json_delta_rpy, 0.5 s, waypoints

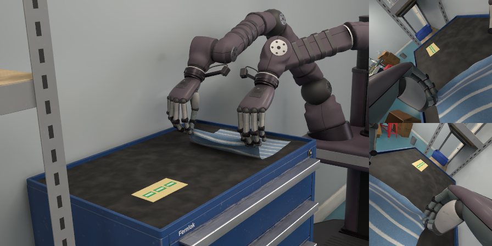R 741 -286 923, 0 0 -100, 100 2 0, 0, tips 15 32 140, 22 46 142, 4 45 142, -13 42 136, -27 45 121. L 744 -71 923, 0 0 -100, -100 -2 0, 0, tips 14 -33 141, 21 -45 142, 3 -45 141, -13 -43 136, -27 -45 121. Camera 1744 557 1301, -73 -63 -26, -64 77 -4

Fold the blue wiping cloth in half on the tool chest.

{"right": {"position": {"x": -59.3, "y": -0.6, "z": 27.9}, "rotation": {"roll": 0.0, "pitch": 0.2, "yaw": 0.0}, "grip": 0.01, "thumb": {"thumb_x": 0.7, "thumb_y": 14.5, "thumb_z": -4.0}, "index": {"index_x": -2.2, "index_y": -7.9, "index_z": -3.8}, "middle": {"middle_x": 0.5, "middle_y": -6.0, "middle_z": -3.0}, "ring": {"ring_x": 0.0, "ring_y": 0.7, "ring_z": 0.0}, "little": {"little_x": 0.0, "little_y": -0.1, "little_z": 0.0}}, "left": {"position": {"x": -60.0, "y": -1.0, "z": 27.9}, "rotation": {"roll": 0.1, "pitch": 0.1, "yaw": -0.1}, "thumb": {"thumb_x": 2.4, "thumb_y": -13.9, "thumb_z": -3.9}, "index": {"index_x": -1.6, "index_y": 9.0, "index_z": -4.0}, "middle": {"middle_x": 0.5, "middle_y": 4.9, "middle_z": -2.5}, "ring": {"ring_x": 0.0, "ring_y": -0.2, "ring_z": 0.0}, "little": {"little_x": 0.0, "little_y": -0.4, "little_z": 0.0}}}
